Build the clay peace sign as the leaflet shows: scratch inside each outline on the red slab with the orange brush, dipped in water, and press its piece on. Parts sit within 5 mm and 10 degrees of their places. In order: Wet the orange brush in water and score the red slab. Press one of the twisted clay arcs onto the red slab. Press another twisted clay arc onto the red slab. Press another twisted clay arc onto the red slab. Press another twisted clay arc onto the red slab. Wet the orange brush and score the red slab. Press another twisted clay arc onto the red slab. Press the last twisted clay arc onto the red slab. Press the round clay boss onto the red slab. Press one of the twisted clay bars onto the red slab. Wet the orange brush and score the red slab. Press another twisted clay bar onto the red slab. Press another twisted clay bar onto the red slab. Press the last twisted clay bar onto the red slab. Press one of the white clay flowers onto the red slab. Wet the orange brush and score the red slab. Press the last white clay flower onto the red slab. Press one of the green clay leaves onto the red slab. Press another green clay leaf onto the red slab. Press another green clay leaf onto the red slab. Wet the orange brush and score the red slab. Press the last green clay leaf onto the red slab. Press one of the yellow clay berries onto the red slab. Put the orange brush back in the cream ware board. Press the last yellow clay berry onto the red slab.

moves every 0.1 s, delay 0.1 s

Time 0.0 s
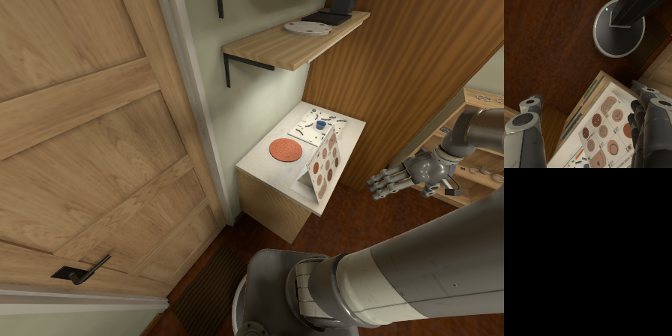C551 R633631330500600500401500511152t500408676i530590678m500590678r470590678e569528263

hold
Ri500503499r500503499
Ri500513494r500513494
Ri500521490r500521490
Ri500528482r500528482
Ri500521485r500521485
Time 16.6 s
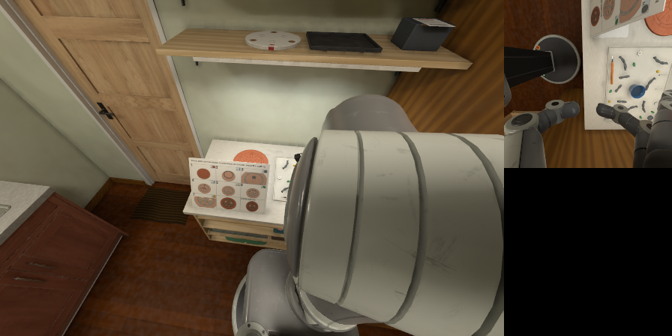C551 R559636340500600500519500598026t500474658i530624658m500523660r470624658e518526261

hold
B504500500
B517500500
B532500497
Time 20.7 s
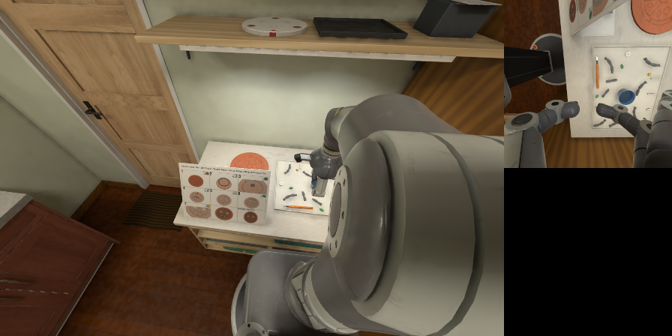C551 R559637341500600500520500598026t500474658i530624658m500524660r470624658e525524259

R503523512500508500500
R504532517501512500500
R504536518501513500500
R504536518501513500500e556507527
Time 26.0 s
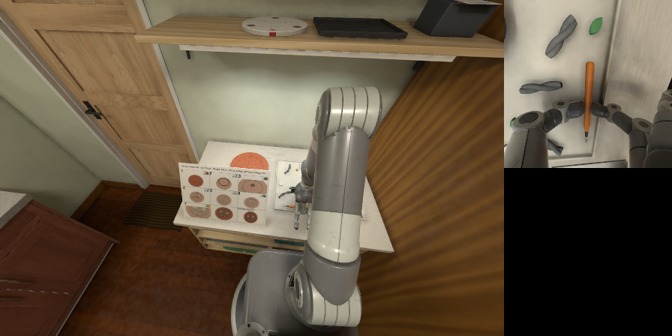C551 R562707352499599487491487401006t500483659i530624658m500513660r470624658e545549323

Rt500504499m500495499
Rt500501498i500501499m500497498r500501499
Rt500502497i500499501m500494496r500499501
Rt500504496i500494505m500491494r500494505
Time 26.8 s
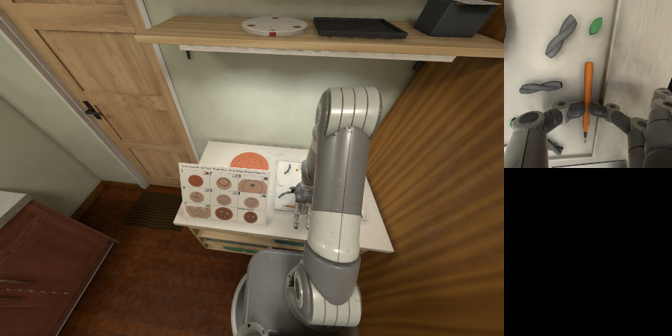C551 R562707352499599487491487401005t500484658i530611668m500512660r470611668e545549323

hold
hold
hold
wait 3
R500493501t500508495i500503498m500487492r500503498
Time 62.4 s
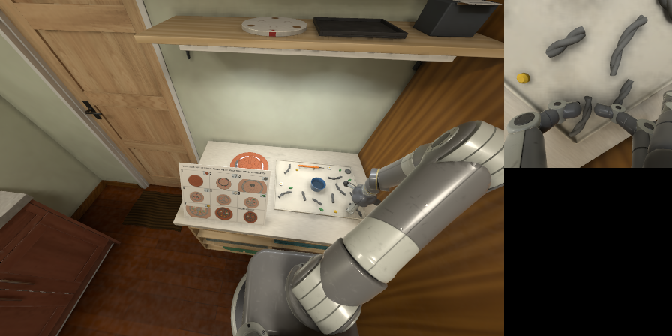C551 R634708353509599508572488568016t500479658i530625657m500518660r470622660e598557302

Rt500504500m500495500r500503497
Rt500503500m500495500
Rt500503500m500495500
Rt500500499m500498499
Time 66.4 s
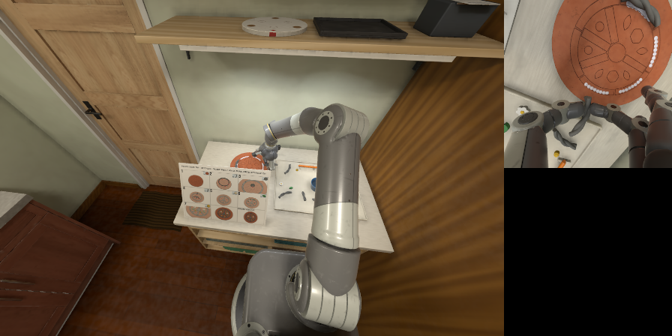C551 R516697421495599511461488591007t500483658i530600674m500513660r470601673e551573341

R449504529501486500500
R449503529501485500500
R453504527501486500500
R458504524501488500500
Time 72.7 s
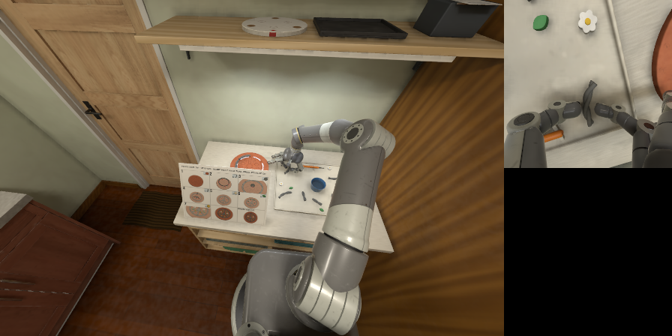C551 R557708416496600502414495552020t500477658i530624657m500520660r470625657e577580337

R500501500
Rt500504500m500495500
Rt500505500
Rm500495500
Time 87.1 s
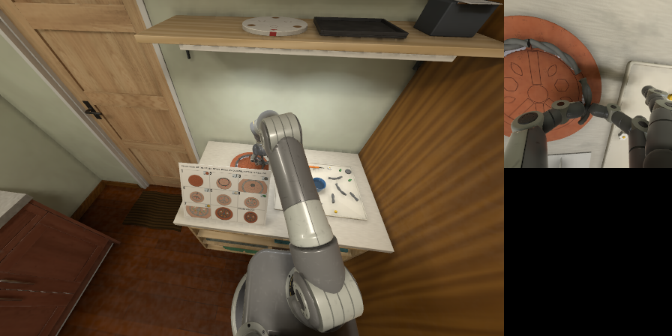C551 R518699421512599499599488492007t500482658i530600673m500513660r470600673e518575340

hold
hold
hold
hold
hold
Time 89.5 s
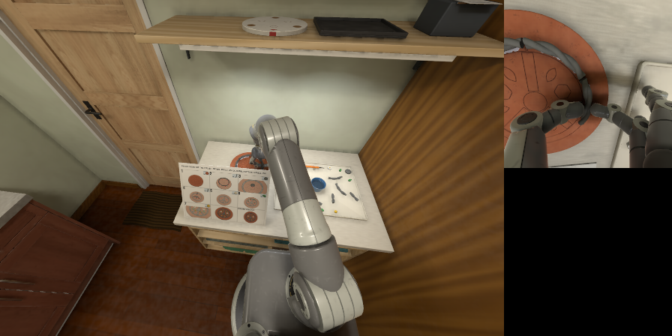C551 R516705421512599499599488491012t500480658i530600673m500515660r470600673e517579342

R507482499500496500500t500498500i500512493m500504500r500512493
R516480500500491500500i500515491r500518489
R530485500500483501500i500516490r500518489
R541492500499476501500i500513491r500514490
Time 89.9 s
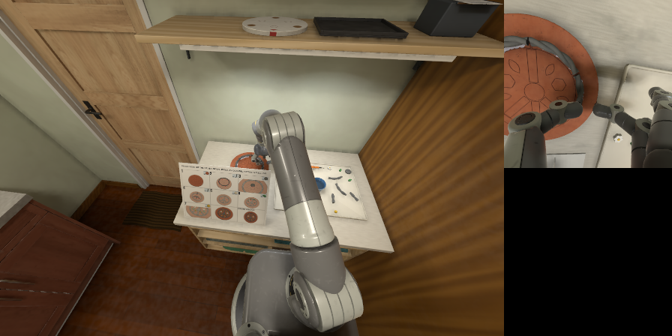C551 R524698421511599501599488506016t500479658i530614665m500519660r470616664e522572339

R551496500499472501500i500510492r500508494
R556496500499468502500
R558496499499467502500r500504496
R559497500499467502500i500504496r500502498
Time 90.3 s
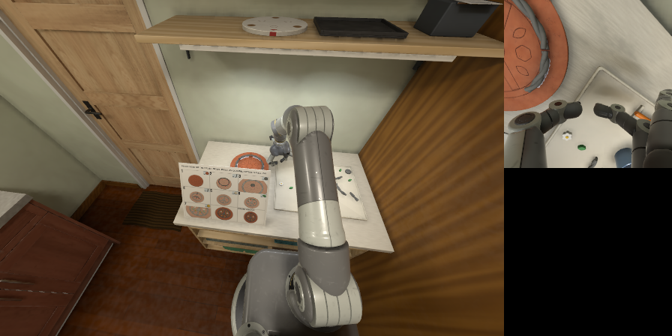C551 R547696421508600505586491551017t500479658i530621661m500519660r470623658e540568339

R557499500499467502500r500502498
R557499500499467501500r500503497
R558499500499467501500i500503497e549507495
R555499500499469501500i500503497e547510495
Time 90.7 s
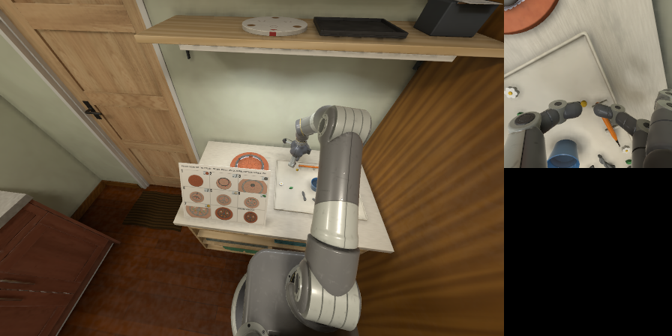C551 R572696421503600506549493587017t500479658i530621660m500519660r470622659e562569337

R549500501499473501500
R539500500499478500500i500503497
R526500500500485500500
R515500500500491500500i500503497
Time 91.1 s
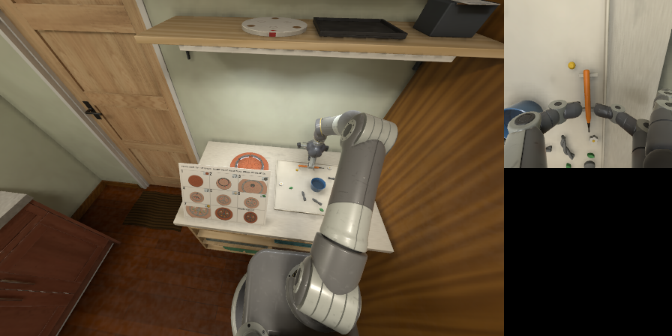C551 R590696421500600505517495598017t500479658i530619662m500519660r470622659e575574335

R508500500i500503497
R502500501500499500500i500503497
Ri500507494
hold
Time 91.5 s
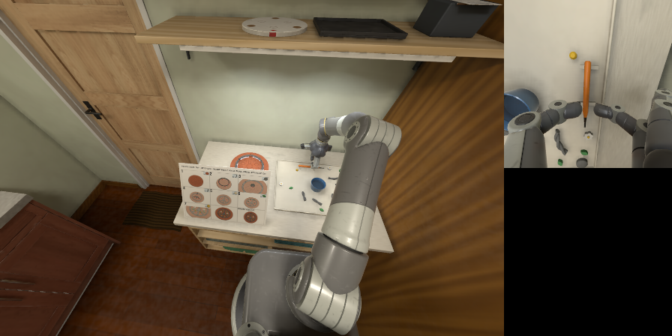C551 R592696421500600505513495599017t500479658i530618663m500519660r470622659e576575335

Ri500507494
hold
hold
R499505499
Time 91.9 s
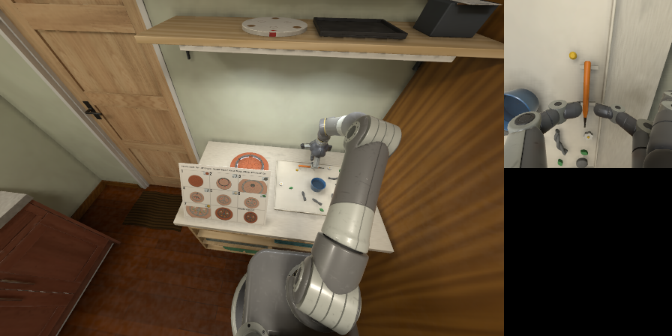C551 R592696421500600505514495599017t500479658i530624657m500519660r470622659e576574335

R499512499
R499520500
R500523500
R500519500
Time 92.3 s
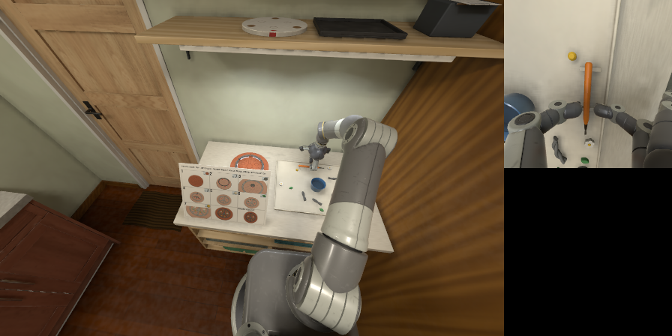C551 R592704420500600505514495599017t500479658i530625657m500519660r470622659e577579337

R500512500
R500505500500500499500
hold
hold
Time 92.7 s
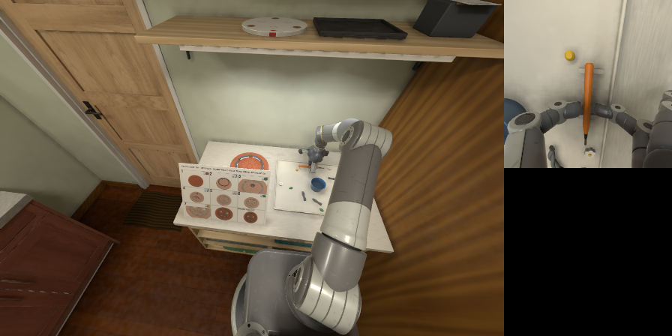C551 R592707421501600505514495599017t500479658i530625657m500519660r470622659e577581338

Rt500504500m500496500r500503498
Rt500505500m500495500
hold
Rt500504500m500495500
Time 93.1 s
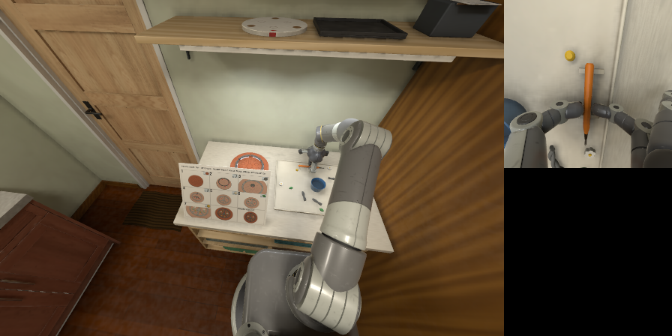C551 R592707421501600505514495599010t500482658i530625657m500515660r470624657e577581338

Rt500503500m500495500
Rt500499500m500499500
Rt500500499i500499501m500498498r500498502
R500501500t500501498i500496503m500496497r500494505
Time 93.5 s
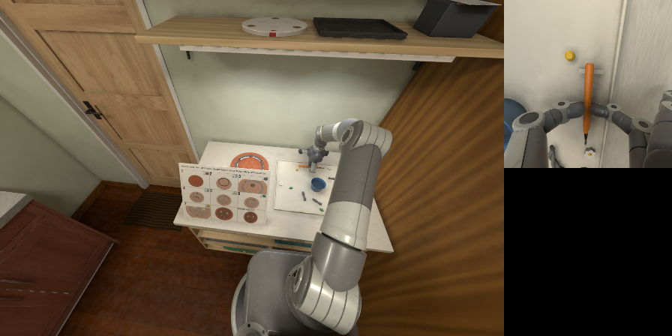C551 R592707421501600505514495599008t500483658i530625657m500514660r470624657e577580338

Ri500494505r500493506
Rt500503499i500494505r500492506
Rt500503499i500492506m500496499r500492506
Ri500493506r500492506
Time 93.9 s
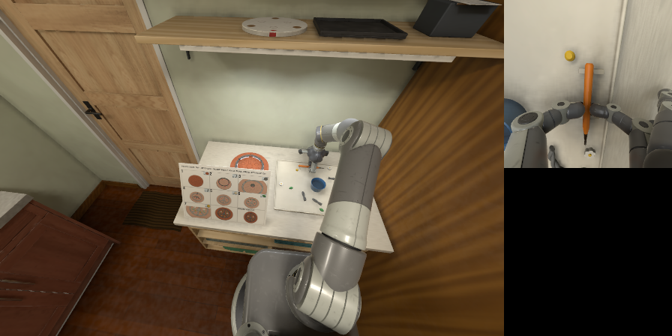C551 R592707421501600505514495599006t500483657i530618663m500513659r470616664e577581338

Ri500494504r500493505
Ri500496503
Ri500499500r500497502
Ri500498501
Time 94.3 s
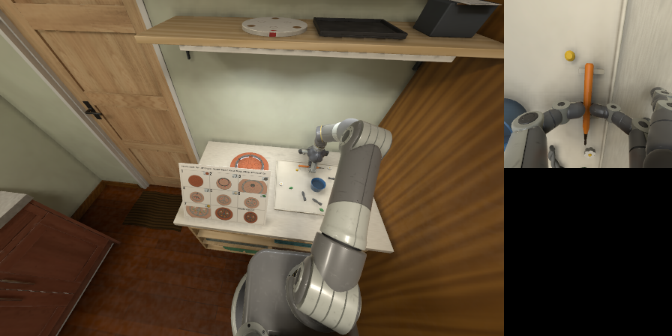C551 R592707421501600505514495599006t500483657i530611668m500513660r470609669e577581338

hold
R500499500i500498501
R500494500i500501499r500503498
R500486499500500501500t500503499i500503498r500504497
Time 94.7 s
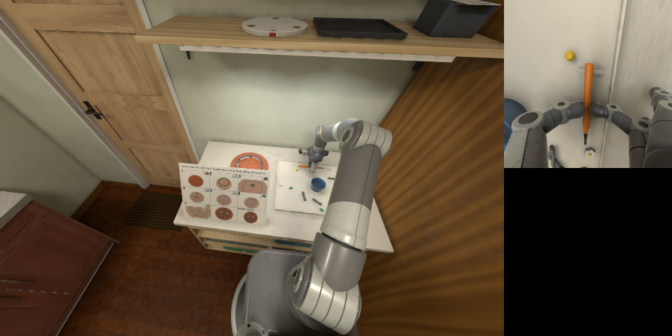C551 R591706420501600505514495599005t500484657i530610668m500512660r470609669e576580337

R499473496501501503500m500496498r500505497
R497462492501502506500t500504498m500495497r500503498
R493459480503505513500m500494497r500501500
R489463469505508520500t500505498i500499501m500493497r500498501
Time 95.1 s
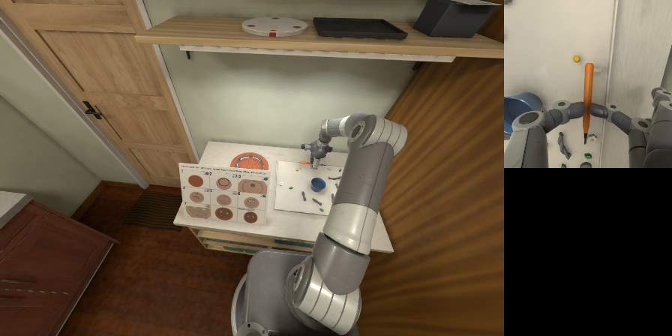C551 R589692416491599508518494598005t500484658i530613666m500512660r470614666e581569329

R487470459506509526500t500505497i500498501m500492496e536471451
R484478455508510529500t500506497i500497502m500491496r500500499e535478451
R484488459508510528500i500497502m500490495r500498501e536488454
R487494464508509524500t500507496i500497502r500496502
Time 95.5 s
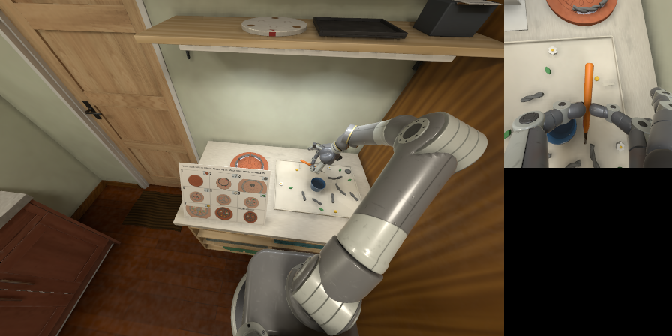C551 R582681399457587523535493593005t500484658i530610668m500512660r470612667e595558308

R491498475506506518500t500508496i500497502m500489494r500495503
R494500484504504512500i500496502m500488494r500495503
R496501493t500509495i500496502m500487493
Ri500496502m500486492r500496502
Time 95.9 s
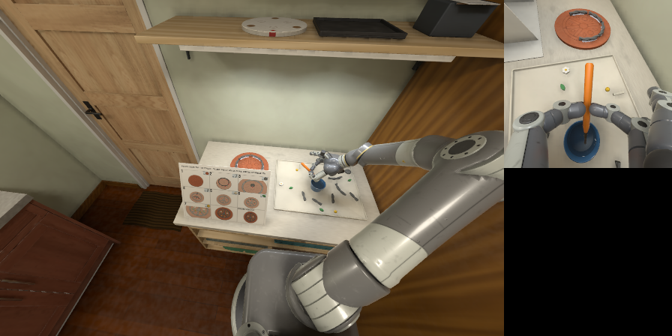C551 R579681391445577532542493590005t500484658i530606670m500512660r470606670e604560298

hold
R500500500500500501500t500510494i500497502m500485491r500496502
hold
Rt500511493i500496502m500483490r500496502
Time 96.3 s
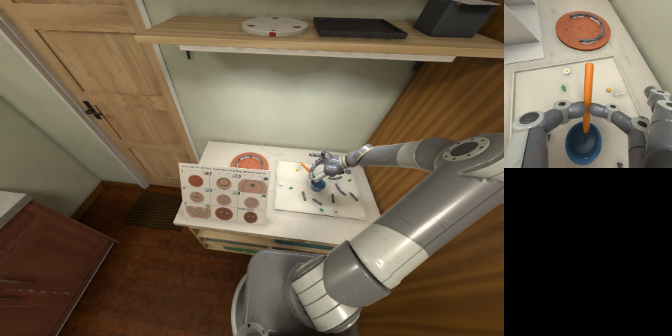C551 R578681391444576532542493590005t500484658i530603672m500512660r470603672e604560298

Ri500496502r500496503
Rt500512493i500496502m500482489r500496503
Ri500496502r500496502
R503504498
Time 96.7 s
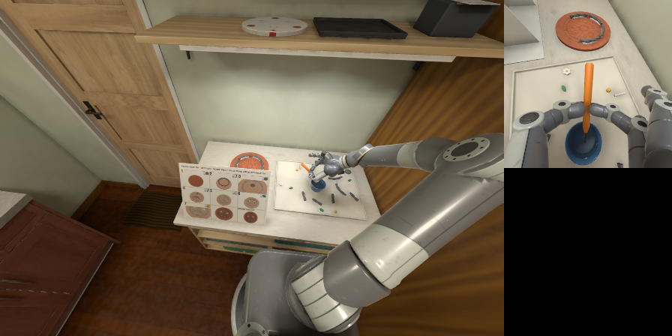C551 R578681391444576532542493590004t500484658i530599674m500512660r470598675e604560298

R505509497t500512492i500497502m500481488r500497501
R506517497
R504524498
R502522499
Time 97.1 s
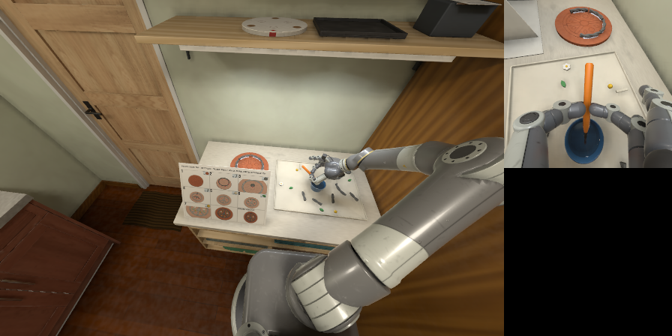C551 R581688390444576532542494590004t500484658i530596676m500512660r470596676e608565299

R500515499
R500502499
R500490500
R498479500
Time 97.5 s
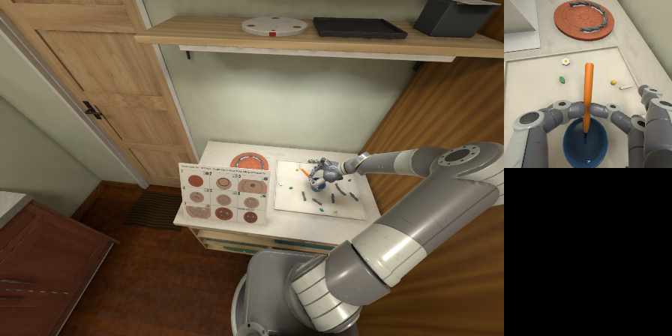C551 R581689390444576532542493590004t500484658i530596676m500512660r470596676e608566299

R493475501500499500500
R482482504501498501500
R470493507501497502500
R457499510502495503500
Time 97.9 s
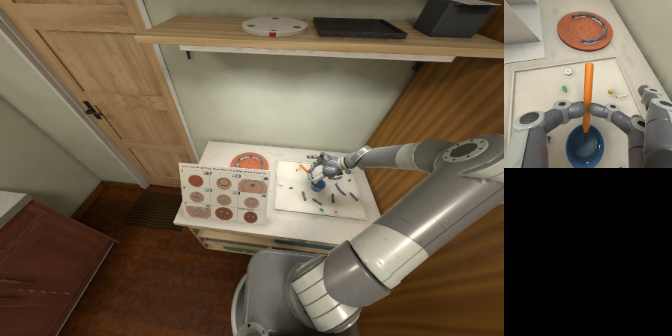C551 R573682391442575531540493591004t500484658i530596676m500512660r470596676e605561299

R449501512502494503500
R445501513502494503500
R444501514502494504500
R444502513503494504500
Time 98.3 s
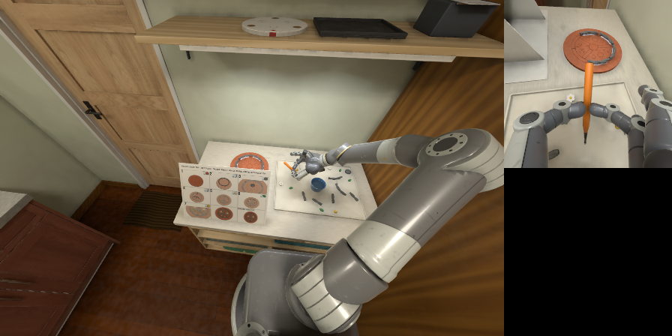C551 R549682397435571527532492595004t500484658i530596676m500512660r470596676e602564307

R445502512503494504500
R444501512502494504500
R444501513502494504500
R444501514502494504500
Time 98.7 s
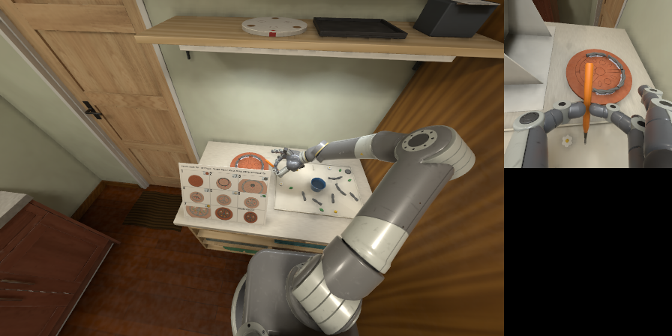C551 R524683403429566523523491597004t500484658i530596676m500512660r470596676e597570318

R446501513502495504500
R449501512502495504500
R455502510501495503500
R468501507501497502500
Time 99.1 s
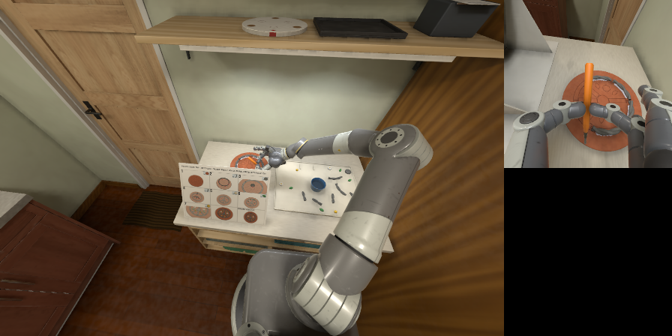C551 R502684408424562518515490598004t500484658i530596676m500512660r470596676e590577329

R481500504501499502500
R492499501
hold
R500500501
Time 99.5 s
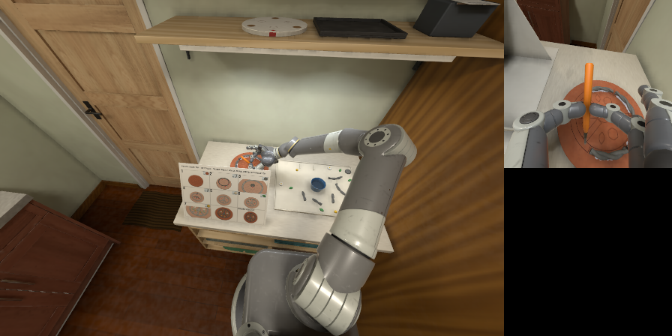C551 R496684409422561517514490599004t500484658i530596676m500512660r470596676e588579331

hold
hold
hold
hold
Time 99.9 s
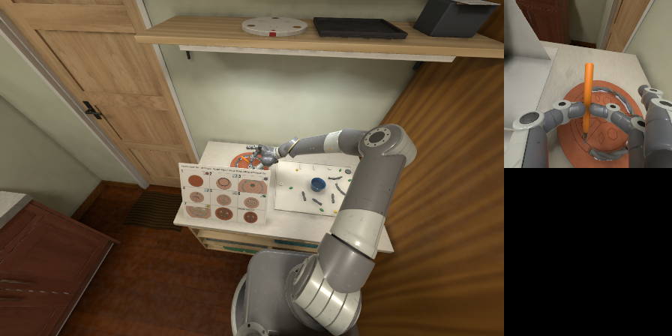C551 R496684409422561517514490598004t500484658i530596676m500512660r470596676e588579331

R499507500
R499514500
R499518500
R499516499
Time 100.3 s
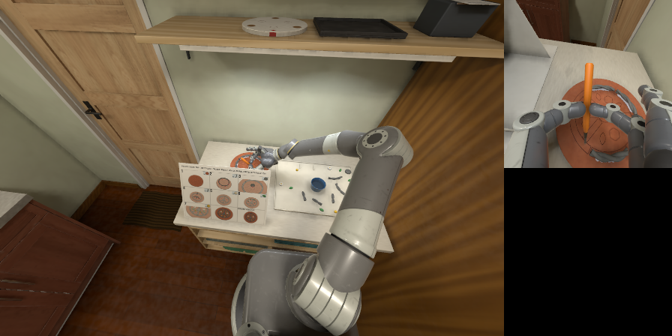C551 R496689409422560517514490598004t500484658i530596676m500512660r470596676e589583333

R496510496
R493504493
R491501491500500499500
R488499491
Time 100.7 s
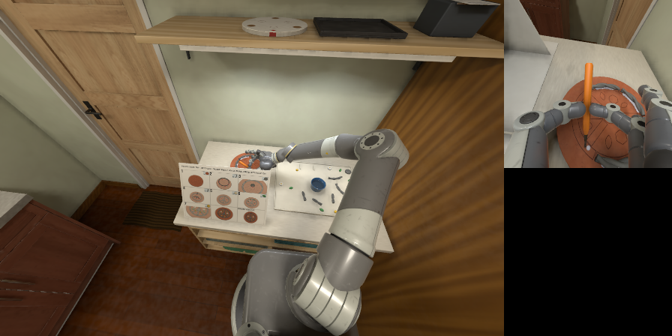C551 R493692407423561517514489598004t500484658i530596676m500512660r470596676e588585333

R486500492
R486500493
R487500494
R486500495
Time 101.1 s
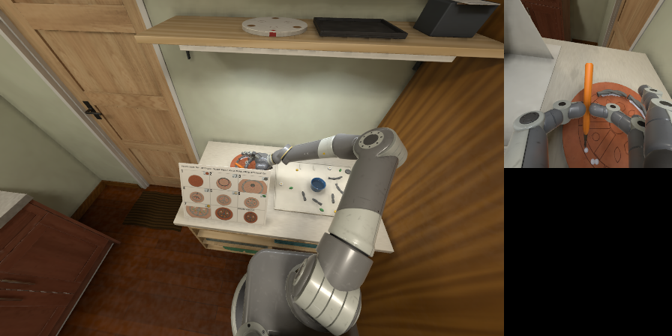C551 R487692404423561517514489598004t500484658i530596676m500512660r470596676e587584334

R487500497
R489499499
R494493499
R497488499
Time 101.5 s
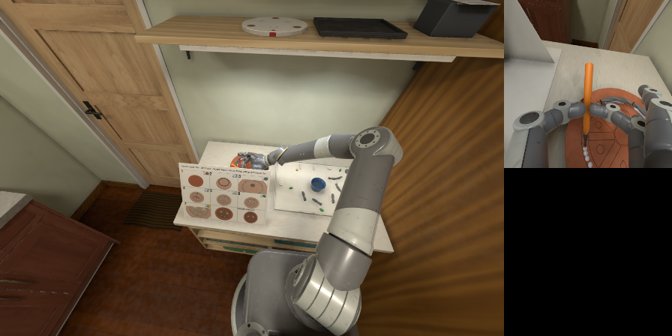C551 R483690403423561517514489598004t500484658i530596676m500512660r470596676e585584335

R492487500t500513492i500499500m500482489r500499501
R485491501
R483499502
R485507501
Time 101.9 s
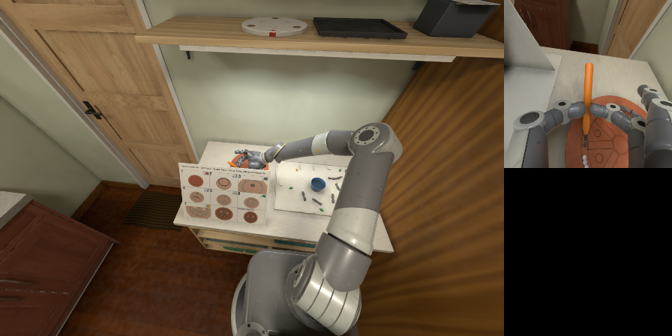C551 R478687404423561517514489598004t500484659i530595676m500512660r470595676e582581336

R491512500
R497512501
R496507502
R491502503
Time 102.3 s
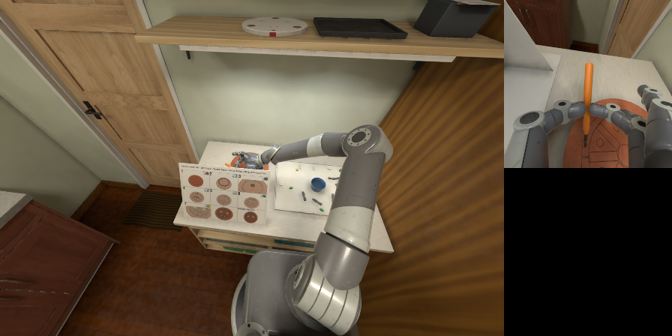C551 R474692404423561517514489599004t500484659i530595676m500512660r470595677e580585338

R487500505
R487500506
R488500507
R488500508
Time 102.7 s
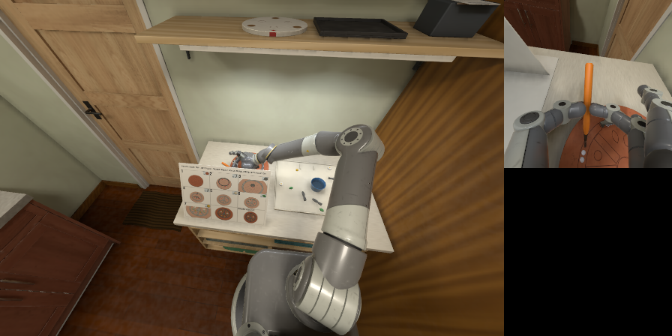C551 R469692407423561517514489599004t500484659i530595676m500512660r470595677e576586341

R488500509
R489500510
R491500509
R493499508
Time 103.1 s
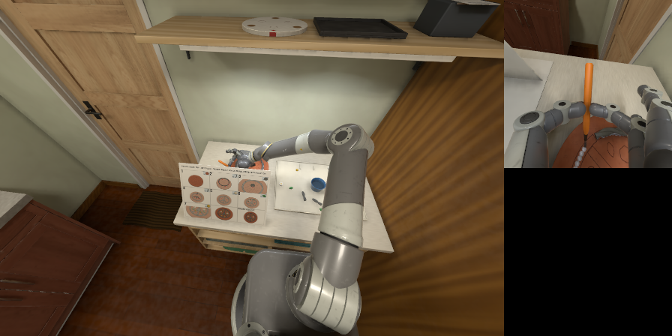C551 R464692411423561517513489599004t500484659i530595676m500512660r470595677e571588343

R496494505
R499489502
R505487504
R510489509
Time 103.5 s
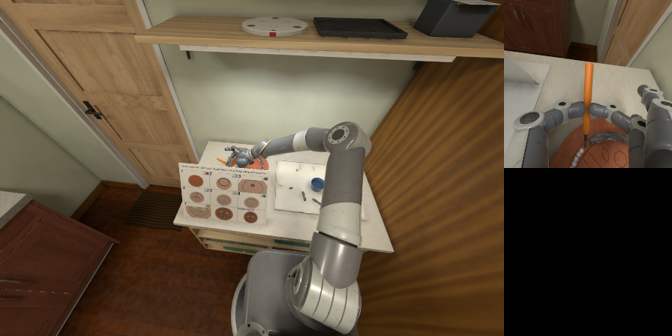C551 R464688413423561517514489598004t500484659i530595676m500512660r470595677e569585343

R519494518
R527498525
R530500527
R528501526
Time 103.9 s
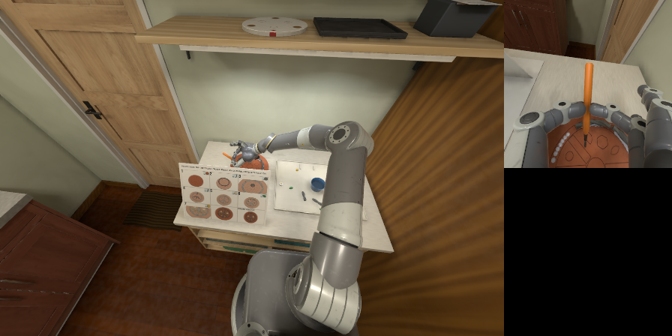C551 R474686422423561517514489598004t500484659i530595676m500512660r470595677e570586343

R521505519
R512510511
R505512504
R501511500
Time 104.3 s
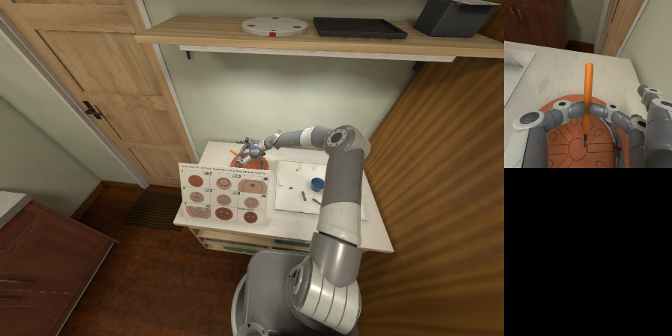C551 R480690428423561517513489599004t500484659i530595676m500512660r470595677e571591344

R500507497
R500502495
hold
R500500498
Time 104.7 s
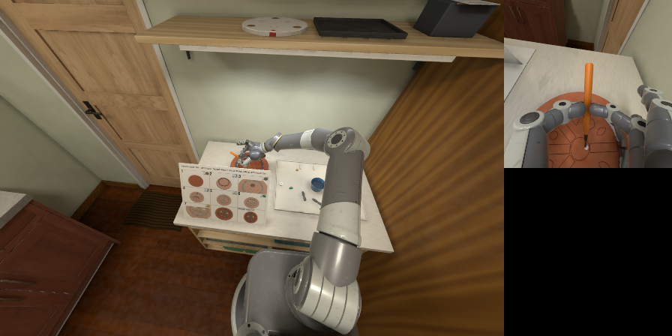C551 R480692427423561517514489598004t500485658i530595676m500512660r470595677e572591344

hold
hold
R500500496
R500500492
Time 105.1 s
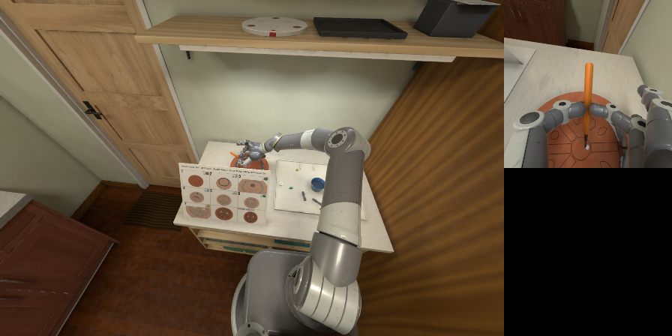C551 R480692426423561517514489598004t500485658i530595676m500512660r470595677e572591344

R500500491
R500500491
R500500492
R500499493
